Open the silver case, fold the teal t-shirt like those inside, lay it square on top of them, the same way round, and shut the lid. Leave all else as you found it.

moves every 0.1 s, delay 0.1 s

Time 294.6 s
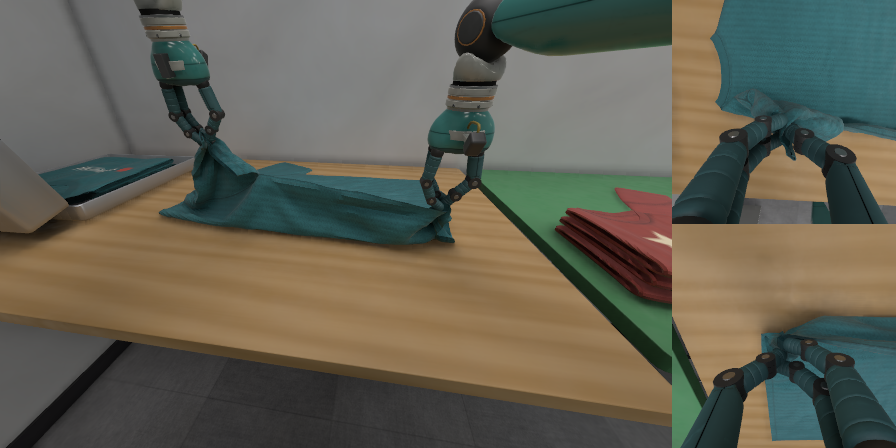C530 R545546348501600506401500513000t500494645i512507647m488494643e577485277 L435523373502599516599500488000t500508646i512496648m488495647e414472292 E508530

R498500497 L498500497 B503500498
R498501497500499500500 L498500496 B504501498
R497501496 L497500494 B505501498
R496499495 L496500493500499500500 B506501497
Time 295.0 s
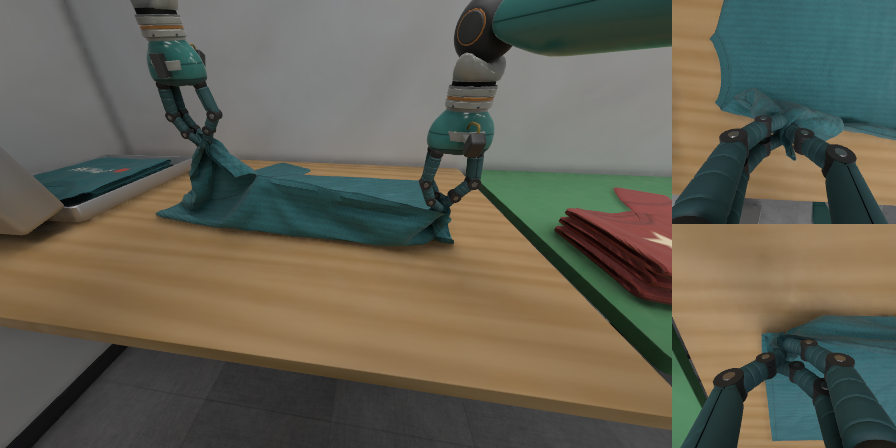C530 R544546347501600507401500512000t500494645i512507647m488494643e578485277 L434523371502599517599500488000t500508646i512496648m488495647e411473291 E508530

R496500494 L495500492 B507501497
R497501494499499500500 L496500491 B508501496
R496500493 L495500489500499500500 B509501496
R495500492500499500500 L494501488 B509501495
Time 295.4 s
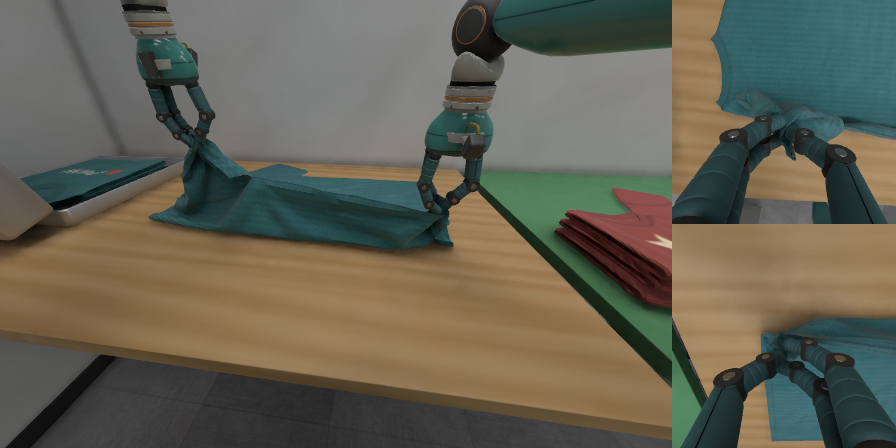C530 R542546343501600506401500511000t500494645i512507647m488494643e580486276 L432524366501599517599500489000t500508646i512496648m488495647e404473287 E508530

R495500491500499500500 L493500487 B510501495
R494500490500499500500 L493499486500499499500 B511501494
R494500490500499500500 L493500486499498500500 B512501494
R494501490500498500500 L493501485499498500500 B513501494
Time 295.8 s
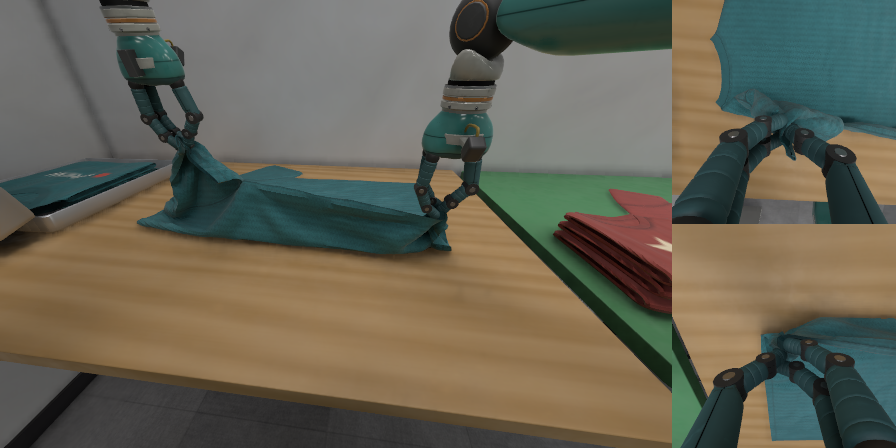C530 R540546339501600506400500509000t500494645i512507647m488494643e583487275 L429524360501599516600500491000t500508646i512496648m488495647e397473283 E508530

R494500489e507498498 L493500483 B513502494
R493500488500499500500 L492500482500499500500 B514502493
R492500487500499500500 L491500482500498500500 B515502492
R493501487499498500500 L491500482 B515502492
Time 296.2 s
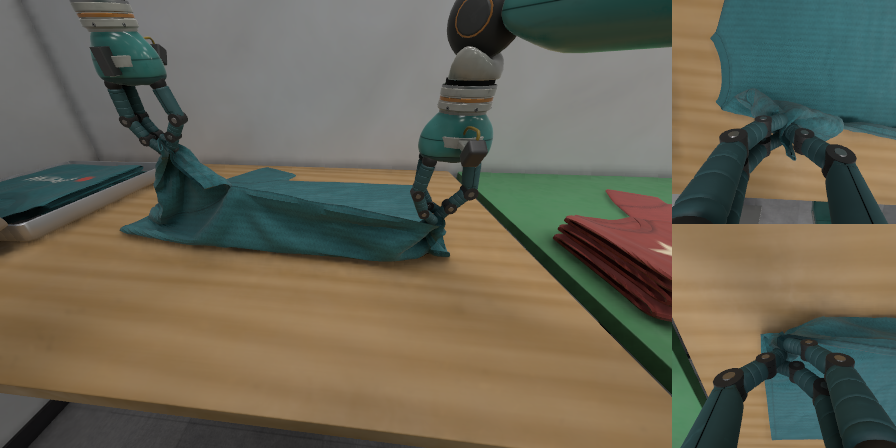C530 R537546334501600507400500507000t500494645i512507647m488494643e586487274 L426524353501599516600500493000t500508646i512496648m488495647e389473279 E508530

R493501487 L492500481500499500500 B515502492
R492500486500498500500 L492500479500498500500 B516501492
R492499485 L492500479 B517501492
R493500485500498500500 L492500479499498499500 B517502492
